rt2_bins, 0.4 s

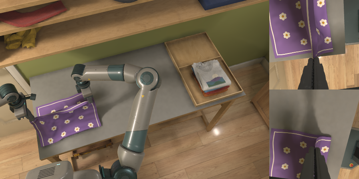R 539 -173 990, -7 0 -100, -100 -6 7, 3. L 523 152 1001, -7 -1 -100, -100 -6 7, 2. Base. Camera -116 -239 2191, 47 -14 -87, -30 -95 -1

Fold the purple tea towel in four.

0 147 129 106 128 133 128 255 148 129 106 127 133 128 247 128 128 128
